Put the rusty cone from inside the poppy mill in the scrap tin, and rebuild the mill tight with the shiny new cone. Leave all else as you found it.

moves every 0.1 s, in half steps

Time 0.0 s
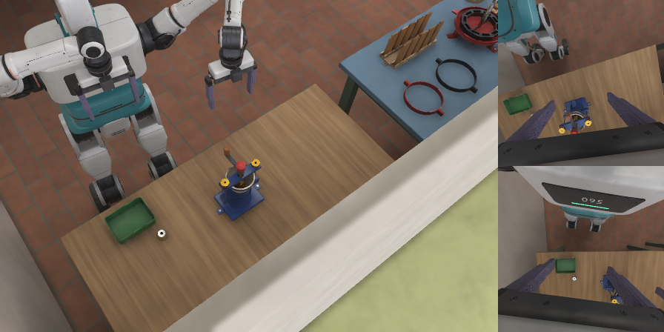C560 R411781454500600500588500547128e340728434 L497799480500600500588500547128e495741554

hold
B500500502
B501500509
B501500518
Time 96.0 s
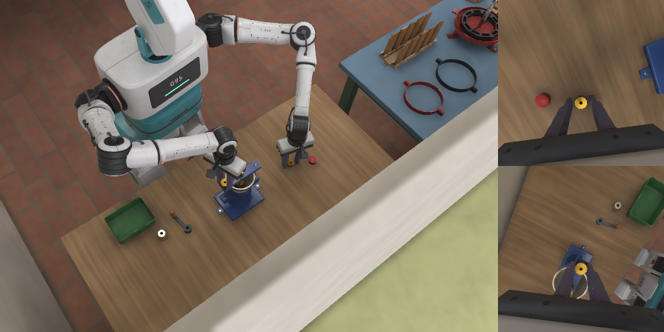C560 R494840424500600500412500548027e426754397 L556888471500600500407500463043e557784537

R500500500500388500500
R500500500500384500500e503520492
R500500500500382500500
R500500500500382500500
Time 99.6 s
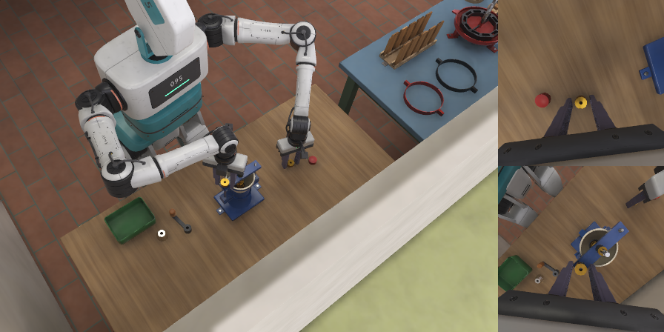C560 R494840424500600500597500475039e426771391 L556888471500600500407500464043e557784537

R500500500500618500500
R500498500500616500500
R500500500500616500500
R500500500500618500500e497480506
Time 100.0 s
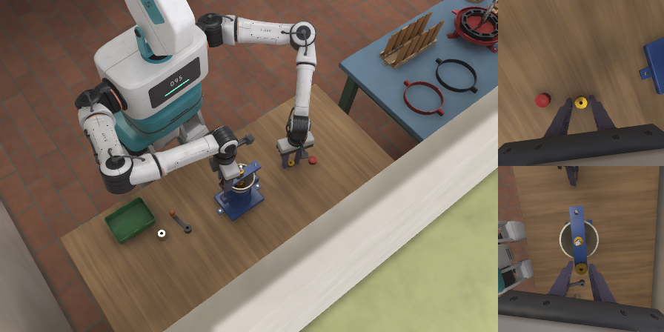C560 R494840424500600500530500405039e426767392 L556888471500600500407500463043e557784537

R500500500500618500500
R500500500500618500500
R500500500499616499500
R500500500500616500500
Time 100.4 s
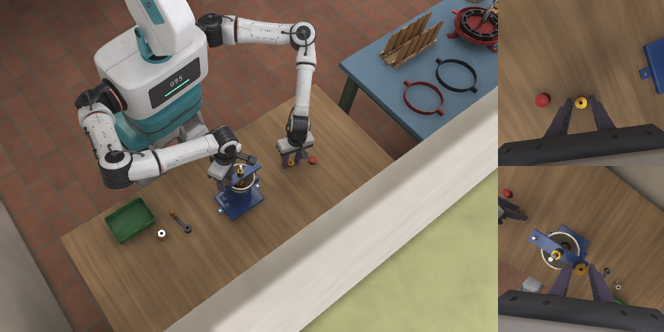C560 R494840423500600500444500417039e426763393 L556888471500600500407500464043e557784537

R500498500500618500500e501476510
R500500500500618500500
R500500500500616500500
R500500500500616500500
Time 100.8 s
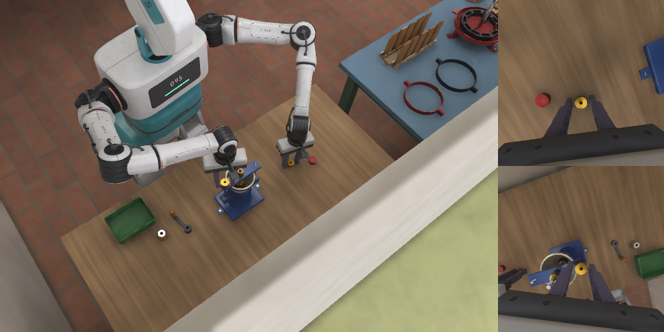C560 R494840424500600500402500481039e426758395 L556888471500600500407500463043e557784537

R500500500500618500500e501470516
R500500500500610500461
R500498500500568500500
hold
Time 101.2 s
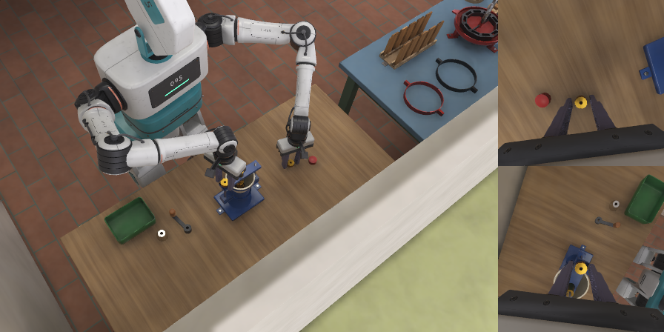C560 R494840424500600500421500561039e426753398 L556888471500600500407500463043e557784537

hold
R500500500500500500500
hold
hold
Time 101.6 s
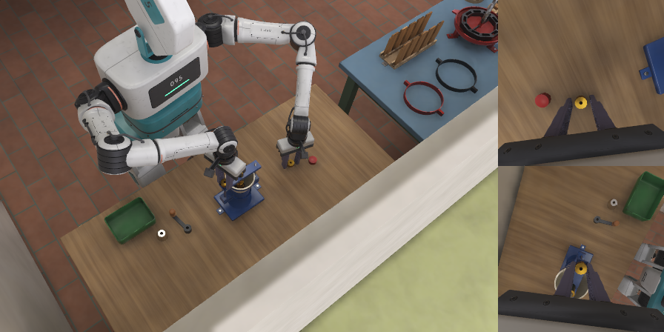C560 R494840424500600500422500562026e426753398 L556888471500600500407500463043e557784537

hold
R500500500500450500500
R500500500500400500500
R500500500500384500500
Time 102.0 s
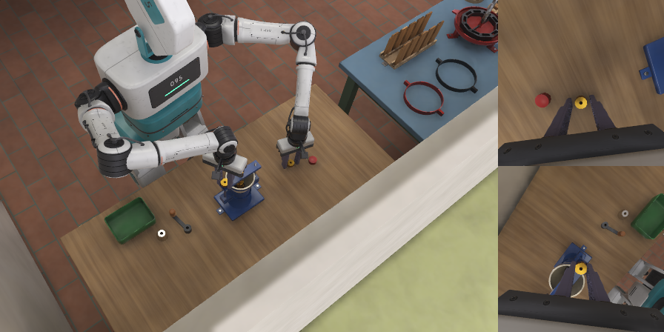C560 R494840424500600500404500529026e426756396 L556888471500600500407500463043e557784537

R500500500500384500500
R500500500500382500500
R500500500500382500500
R500500500500384500500e500516494
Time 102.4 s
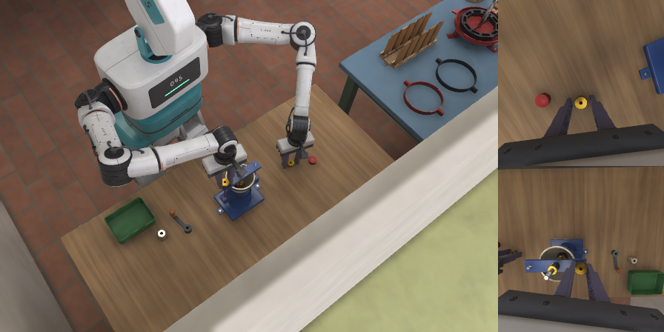C560 R494840424500600500417500444026e426761394 L556888471500600500407500463043e557784537

R500500500500384500500
R500500500500382500500
R500500500500382500500
R501500501500382500500
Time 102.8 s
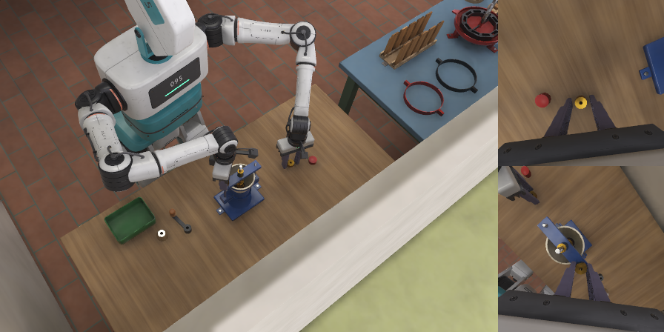C560 R494840423500600500492500400026e426765392 L556888471500600500407500463043e557784537

R501500501500382500500e501512496
R501500501500382500500
R501500501500382500500
R501500501500384500500
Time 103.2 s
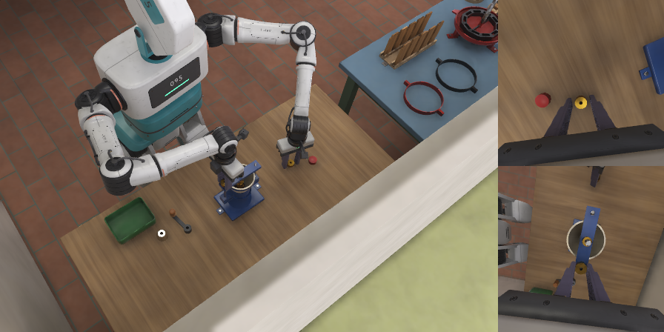C560 R494840423500600500573500432026e426769391 L556888471500600500407500463043e557784537

R501500501500384500500
R501500501500382500500e501510499
R501500501500382500500
R501500501500382500500
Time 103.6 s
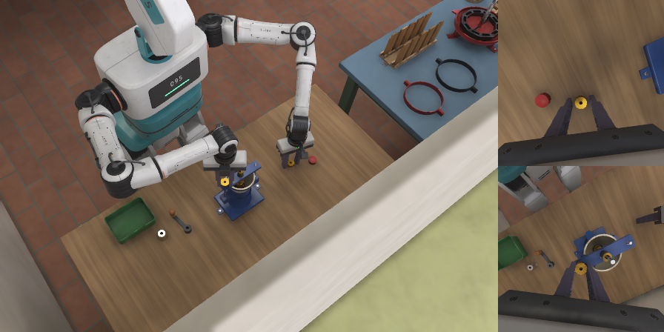C560 R494840423500600500599500514026e426772391 L556888471500600500407500464043e557784537

R500500503500382500500
R500500503500382500500
R499500501500384500500e503506500
R499500501500384500500
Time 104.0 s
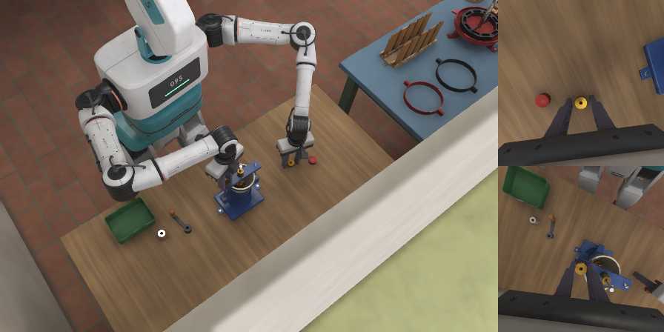C560 R494840423500600500551500586026e427775390 L556888471500600500407500463043e557784537

R499500501500390500513
R499500501500432500500
R499500501500476500500
hold
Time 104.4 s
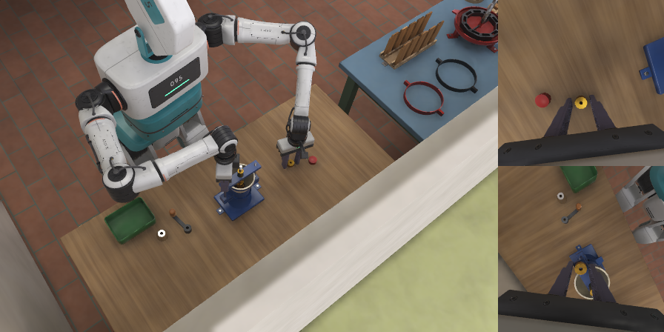C560 R494839424500600500500500600039e427776390 L556888471500600500407500463043e557784537

R501500499500508500500
R501502499500550500500
R500500500500594500500
R500500500500614500500e500486503
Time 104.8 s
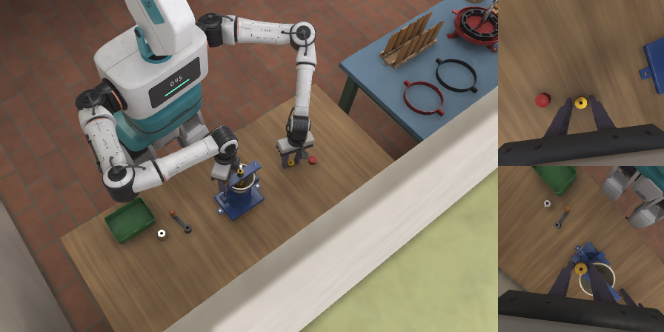C560 R494840423500600500536500593039e427776390 L556888471500600500407500463043e557784537

R500500500500618500500
R500500500500618500500
R500500500501618499500e496484501
R500500500501618499500
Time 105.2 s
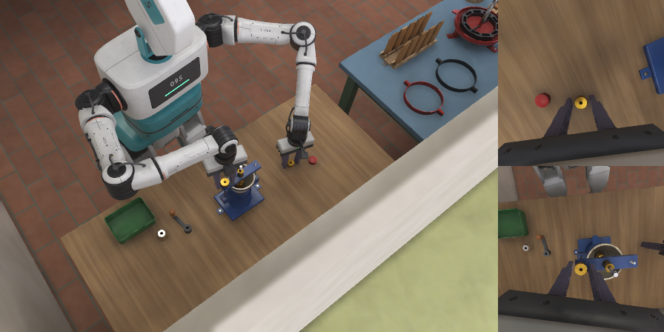C560 R494840424500600500596500530039e426772391 L556888471500600500407500464043e557784537

R500498500500616500500
R500500500500616500500
R500500500500618500500
R500500500500618500500e499482504
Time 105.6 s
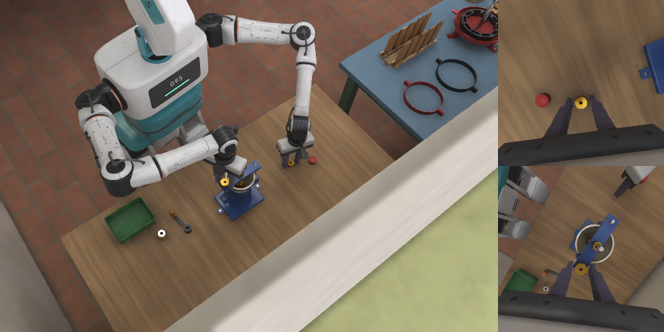C560 R494840423500600500583500444039e426770391 L556888471500600500407500463043e557784537

R500500500500616500500
R500500500500616500500
R500500500501618499500
R500500500500618500500e497478506
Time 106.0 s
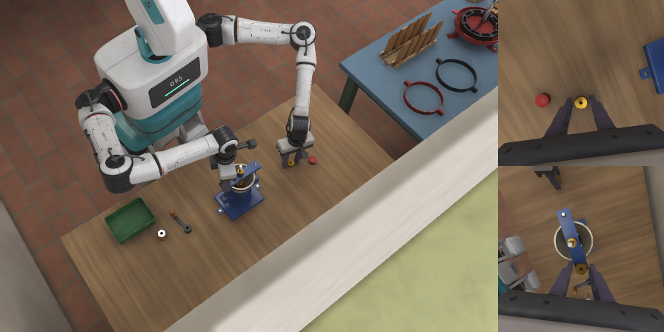C560 R494840424500600500508500400039e426766392 L556888471500600500407500463043e557784537

R500500500500618500500
R500500500500618500500
R500500500500616500500
R500498500500616500500
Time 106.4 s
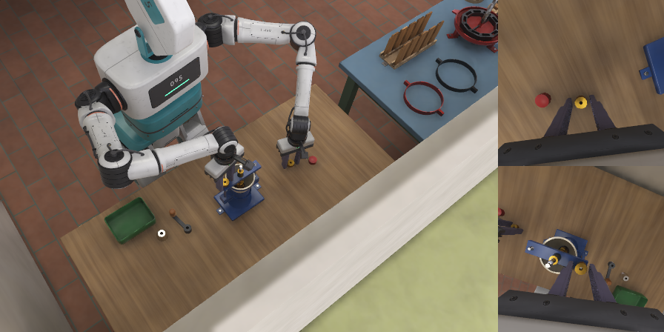C560 R494840424500600500427500431039e426762393 L556888471500600500407500463043e557784537

R500500500500618500500e500474511
R500500500500618500500
R500500500500616500500
R500500500500616500500
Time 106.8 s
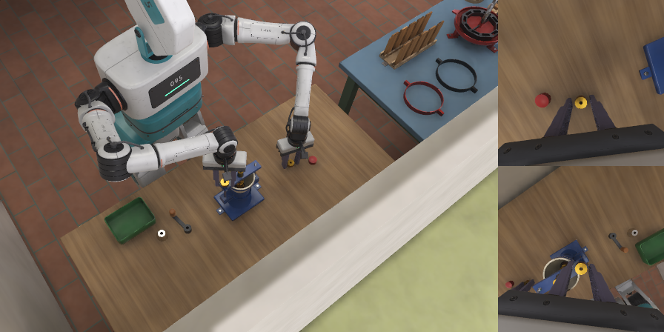C560 R494840424500600500401500514039e426757396 L556888471500600500407500463043e557784537

R500500500500610500461
R500500500500568500500
hold
R500500500
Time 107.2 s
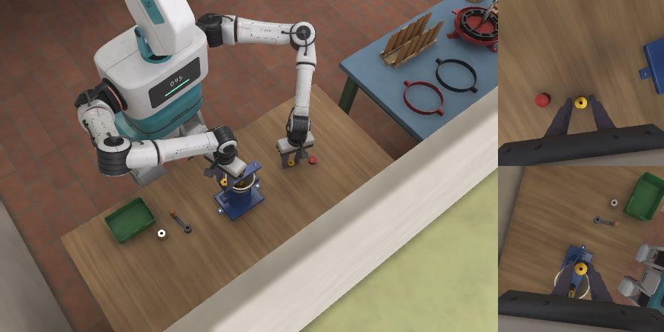C560 R494840424500600500421500562027e426754397 L556888471500600500407500463043e557784537

R500500500500500500500
hold
R500500500500492500500
R500500500500450500500
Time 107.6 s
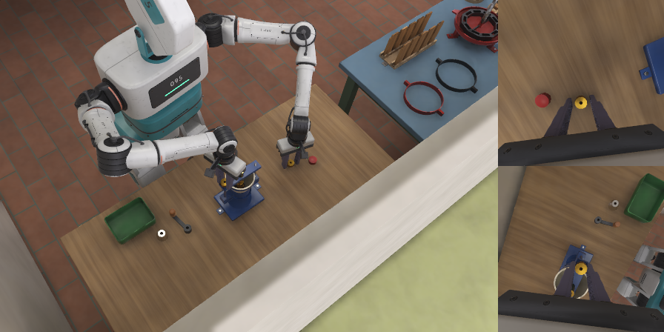C560 R494840424500600500417500556027e426754397 L556888471500600500407500463043e557784537

R500498500500408500500e501514493
R500498500500390500500
R500498500500384500500
R500498500500384500500
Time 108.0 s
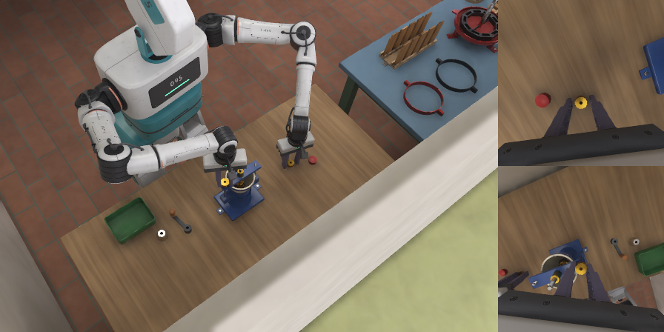C560 R494840424500600500403500475026e426758395 L556888471500600500407500463043e557784537

R500498500500384500500
R500498500500384500500
R500496500500386500500e501514496
R500496500500386500500
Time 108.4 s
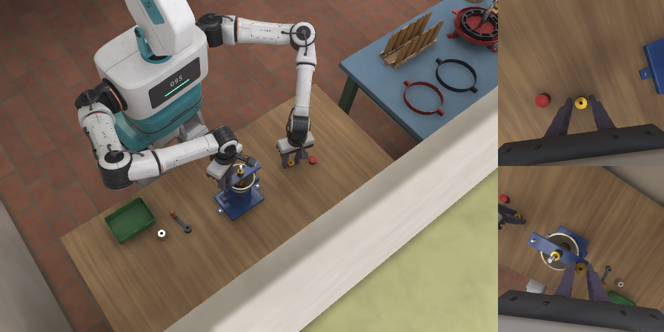C560 R494840424500600500457500410026e426763393 L556888471500600500407500464043e557784537

R500496500500384500500
R501496501500384500500
R501496501500384500500
R501496501500384500500e500510497
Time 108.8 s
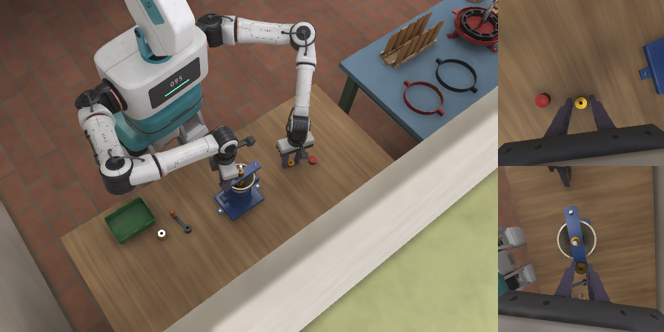C560 R494840423500600500533500405026e426768392 L556888471500600500407500464043e557784537

R501496501500384500500
R501494501500384500500
R501494501501384499500
R501494501501384499500e500508497
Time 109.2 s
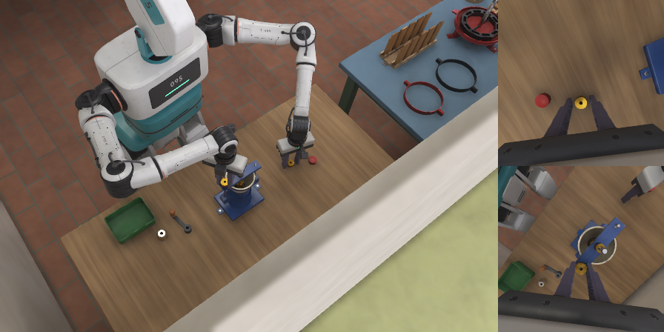C560 R494839423500600500597500476026e426771391 L556888471500600500407500463043e557784537

R501494501500384500500
R500494503500384500500
R500494503500386500500
R500492503500386500500
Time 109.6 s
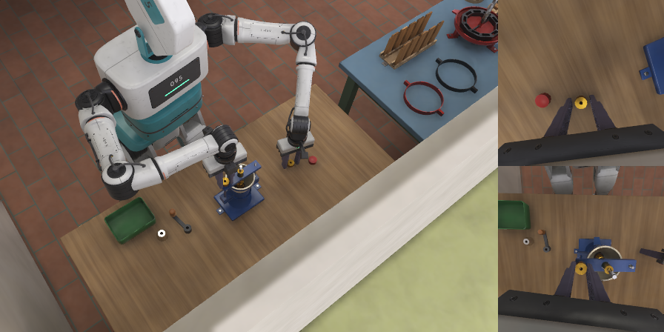C560 R494838424500600500581500559026e427773390 L556888471500600500407500463043e557784537

R499498501500392500500
R499502499501432501500
hold
hold
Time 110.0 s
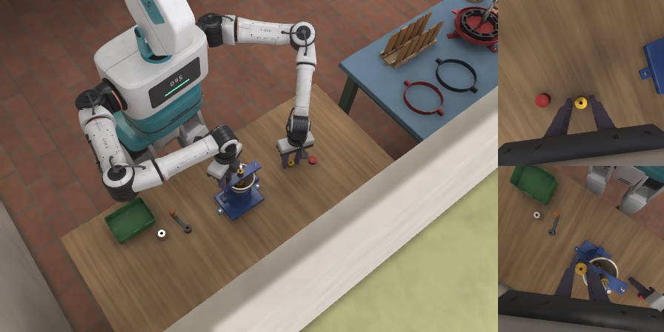C560 R494838424500600500550500586026e427775390 L556888471500600500407500463043e557784537

hold
R500482500 L500482500
R499462499e494474503 L499462499
R494452492500504500500 L494436494500508500500
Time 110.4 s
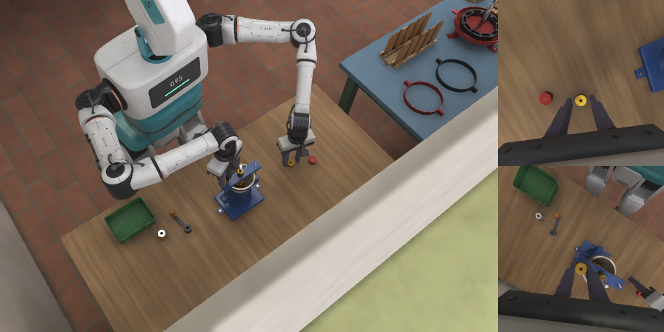C560 R494833423500600500551500586026e426773390 L556882471500600500407500464043e557782538

R486456480500510500500 L484416490500518500500
R473486462500518500500 L472408477500528500500
R462524445500524500500 L460410469501534501503
R455556438500532500500 L450414462501538501500
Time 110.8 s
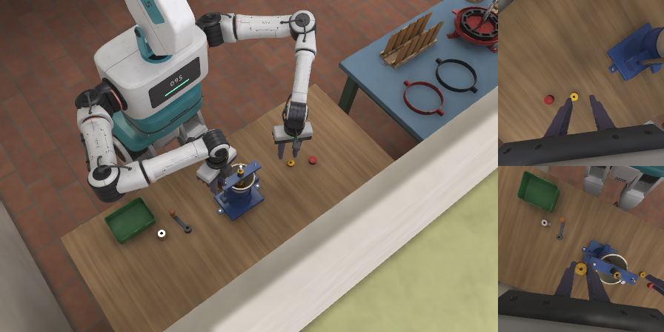C560 R487833414500600500563500577026e419772388 L549862465500600500401500486043e556774538

R455570435500538500500 L446418458501542501500e487458465
R456576437499542501500 L443422455500546500500e484458459
R457578438499546501500 L442424454500548500503
R457580438500548500500 L440426455501548501500
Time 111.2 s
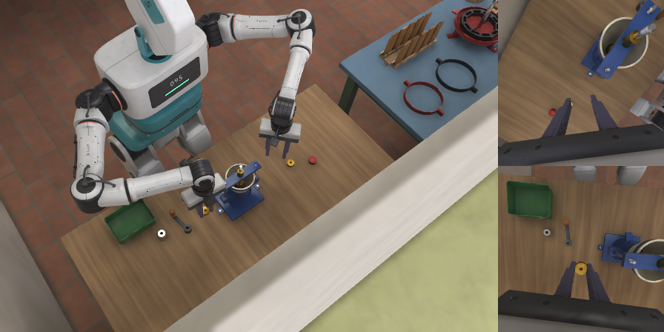C560 R477851400500600500586500552026e406780383 L536845455500600500402500522047e552766529

R457582441500546500500 L440426455500548503500
R460584444500544500500 L439426454499550501500
R463586446499542499500 L440426452500548500500
R467590453499538499500e470528499 L439428451500544500500
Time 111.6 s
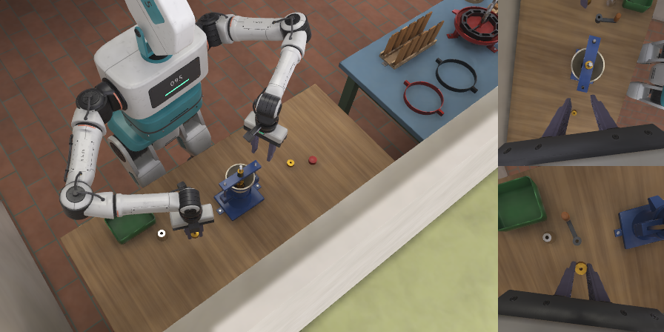C560 R469870388500600500598500521026e396788382 L522828445500600500417500556047e547759518

R476592462500532500500 L438434452500542500500e460470446
R484578476499522501500 L438448452500536500500e459472445
R493560490497512500500 L439470454499530501503e463486446
R499540499 L453512465499524501500
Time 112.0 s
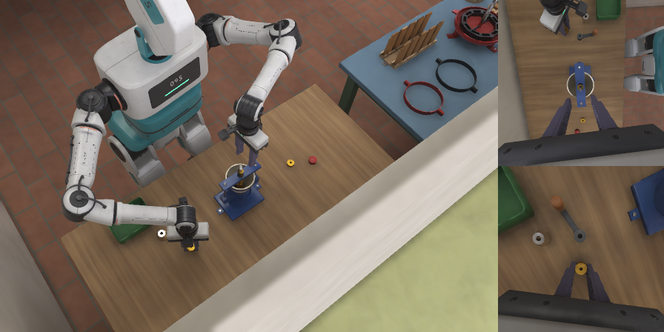C560 R466886383500600500600500506026e395794382 L509819435500600500435500576047e538754506

R500522500 L472550477500518500500
R500510500 L487580490500510500500
L497592497
L500578500
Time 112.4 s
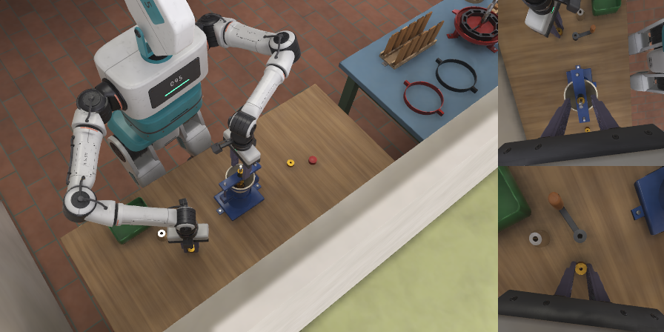C560 R465888383500600500600500506026e395795382 L506837433500600501440500580050e538762501

L500556500
L500536500
L501522501
hold
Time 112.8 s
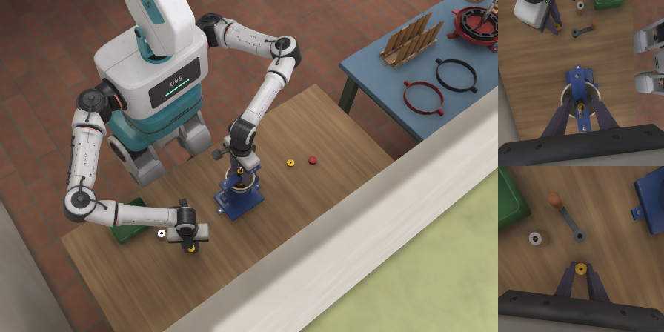C560 R466888383500600500600500506026e395795382 L506844433500600500440500580050e539766500

L501502499
hold
L500500500
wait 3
R500500500500500500517 L500500500500502500460
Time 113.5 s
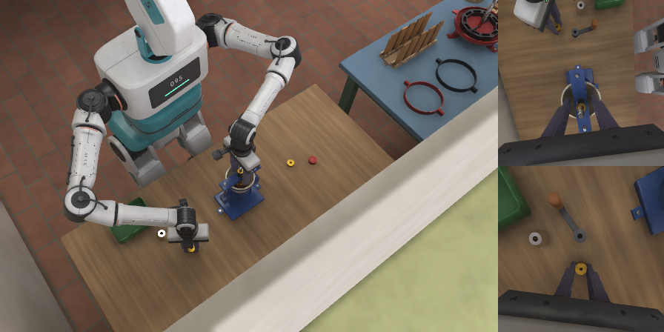C560 R466888383500600500600500506026e395795382 L506844433500600500440500580050e539766500

L500500500500502500460
L500500500500500500460
hold
hold
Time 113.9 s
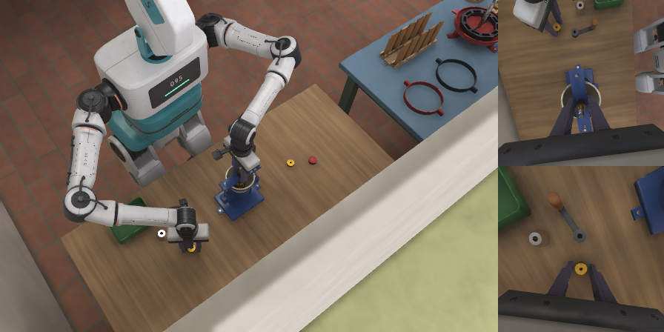C560 R466888383500600500600500506043e395795382 L506844433500600500440500580032e539766500

L500500500500500500468
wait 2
L500490500
L500472500
R500500500 L501442499
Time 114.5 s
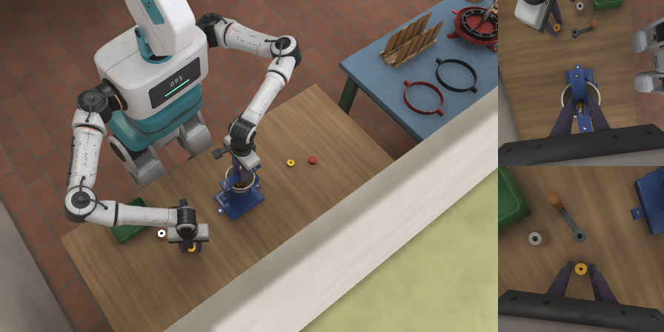C560 R466888383500600500600500506043e395795382 L506841433500600500440500580032e539765500

L500412500e489458509
L500396500e484450510
L500390500e480450509
R500492500 L504402510e486458514
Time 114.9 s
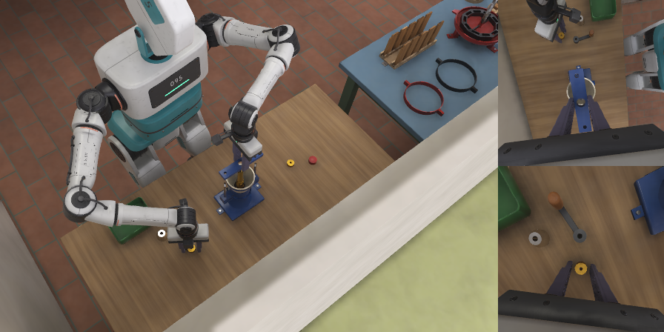C560 R466888383500600500600500506043e395795382 L506820433500600500440500580032e536755502

R500476500 L513422524e499468527
R507454507500504500505 L526460542e520486542
R514434520500512500500 L536506561e538504558
R527426535500520500515 L543544571e548520568
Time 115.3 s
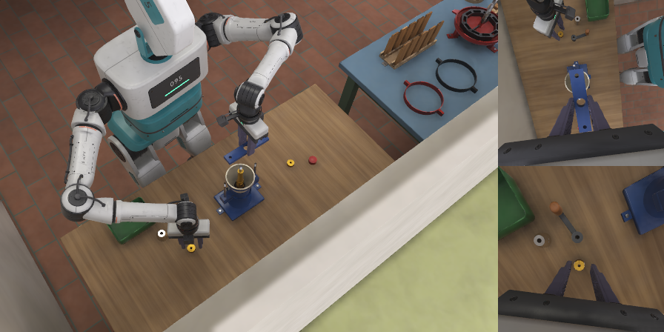C560 R467879385500600500600500502048e395791382 L511812442500600500440500580032e540752511

R541426549500526500500 L543564571e547530569
R548430559501532501512 L540572568e543534568
R551434562501536501500 L538574569e538538566
R551438562500540500513 L540574568e531536568
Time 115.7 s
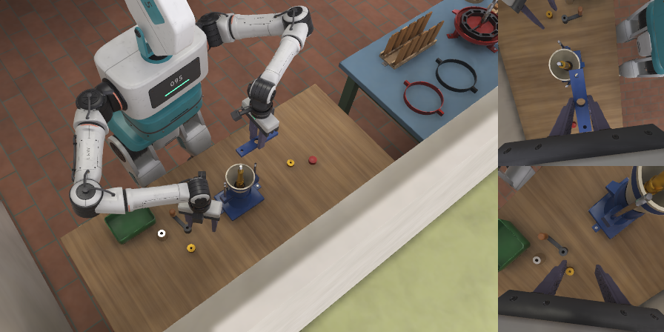C560 R477863397500600500598500478070e404785382 L521827457500600500440500580032e550760527

R553438563500542500500 L538576566
R553438566501542499513 L538576566
R553438566501542499500 L538576566
R553440566500542500511 L537576565
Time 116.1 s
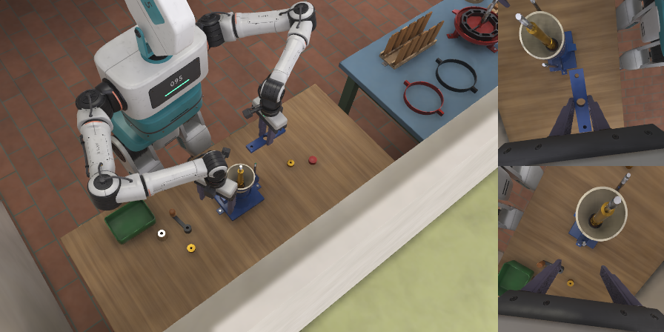C560 R489849412500600500586500449096e418779386 L530845472500600500440500580032e555769542

R555442566500542500500 L536578564
R555450566501538499509 L536582561500498500500
R555460566501532499500 L534584556e499536555
R548484559500524500504 L527588547e497532537
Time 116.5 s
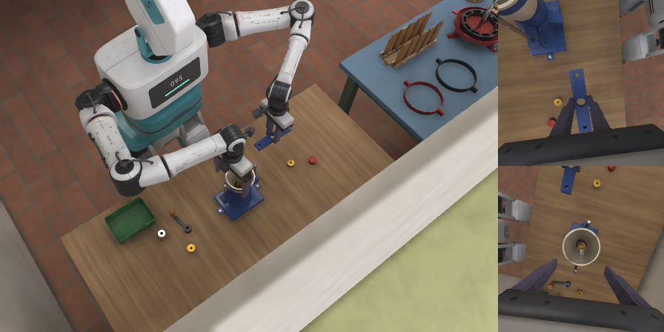C560 R501838426500600500567500426116e433772394 L538864485500600500439500579032e556779556

R535516544500518500500 L520594537e499538518
R520538525500512500500 L511590523e501536501
R509546508 L506572508e503526489
R500542500 L501548501
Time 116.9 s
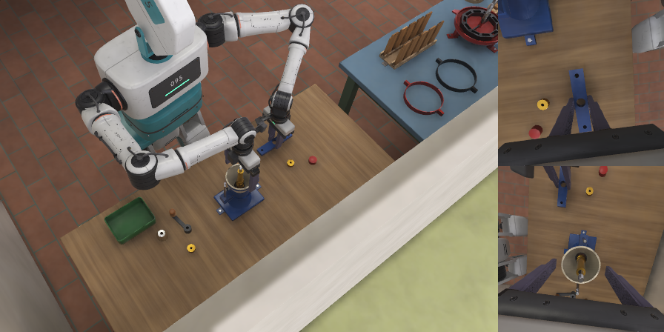C560 R506844433499600500560500420120e440775398 L541884490500600500439500580032e556786558

R499528499501500499500 L500528500
R500514500 L499514499500500500500
R500506500
hold
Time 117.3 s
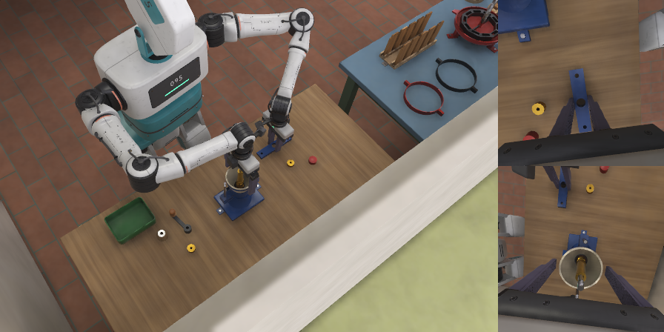C560 R506848433500600500560500420120e440777398 L541888490500600500439500580032e556788557

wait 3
R500500500500500500460 L500500500500500500518
R500500500500500500460
R500500500500500500460
R500500500500500500460
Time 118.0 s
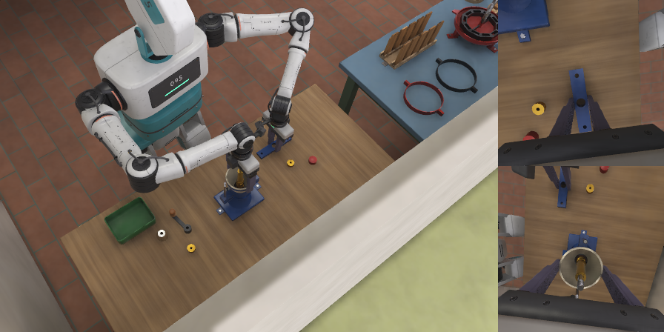C560 R506848433500600500560500420097e440777398 L540888490500600500439500580040e556788557

R500500500500500500490
R500500500500500500490
R500490500500500500490
R500474500
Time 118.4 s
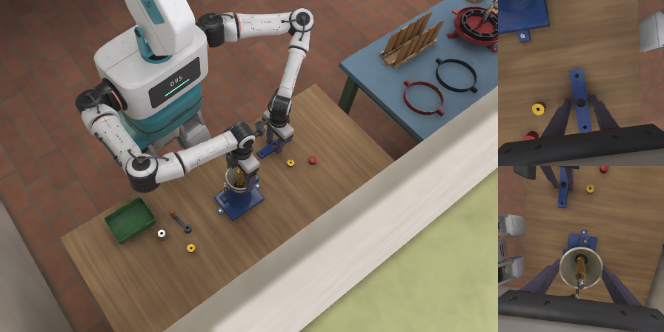C560 R506847433500600500560500420097e440777398 L540888490500600500439500580050e556788557

R500450500
R500424500
R500404500
R500396500
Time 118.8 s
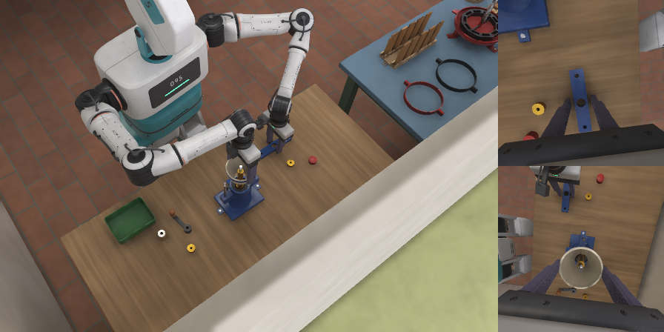C560 R506829433500600500560500420097e439769399 L540888490500600500439500580050e556788557

R500396500 L500492500
R500396500 L500476500
R497402497 L497454494
R491416492e487448518 L493430487
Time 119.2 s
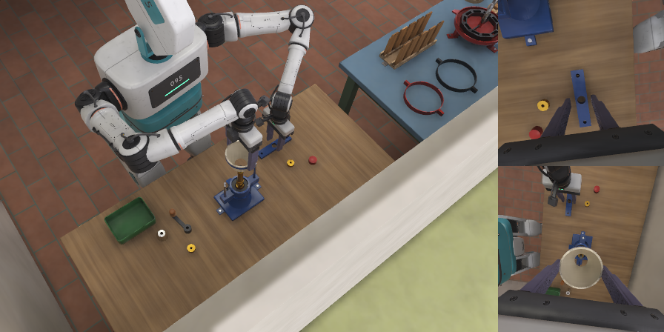C560 R506807432500600500560501420097e439759403 L540881490500600500439500580050e556786558

R479446476e470458502 L486416475
R462486453e452486475 L476414462
R450522439 L469420449501500501497
R445544434 L466424441
